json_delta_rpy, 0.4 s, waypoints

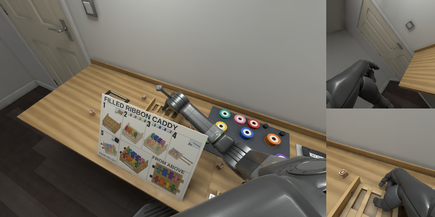R 569 -226 45, 31 35 -88, 68 -73 -5, 20, tips 15 23 125, 15 71 125, 6 43 74, -10 40 67, -21 39 60. L 439 500 335, 57 0 -82, -82 0 -57, 72, tips 15 12 123, 15 -105 124, 6 -44 74, -10 -40 66, -22 -39 60. Base. Head -20 50. Camera 63 -25 669, 60 -22 -77, -34 -94 0

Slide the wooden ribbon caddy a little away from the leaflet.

{"right": {"position": {"x": -0.1, "y": 0.0, "z": -4.0}, "grip": 0.10, "thumb": {"thumb_x": 0.2, "thumb_y": 7.8, "thumb_z": -0.5}, "index": {"index_x": 0.1, "index_y": -6.7, "index_z": 0.1}, "middle": {"middle_x": 0.0, "middle_y": -0.3, "middle_z": 0.6}, "ring": {"ring_x": -0.1, "ring_y": 0.8, "ring_z": -0.5}, "little": {"little_x": 0.7, "little_y": 0.0, "little_z": -0.5}}, "left": {"position": {"x": 0.0, "y": 0.1, "z": -0.2}, "rotation": {"roll": 0.1, "pitch": 0.0, "yaw": 0.0}, "thumb": {"thumb_x": -0.1, "thumb_y": -0.3, "thumb_z": 0.1}, "index": {"index_x": 0.4, "index_y": -0.2, "index_z": 0.5}, "middle": {"middle_x": 0.0, "middle_y": 0.0, "middle_z": -0.1}, "ring": {"ring_x": 0.0, "ring_y": -0.1, "ring_z": -0.1}, "little": {"little_x": 0.2, "little_y": 0.0, "little_z": -0.2}}, "base": {"forward": 0.0, "left": 0.2, "turn_left": 0.0}}
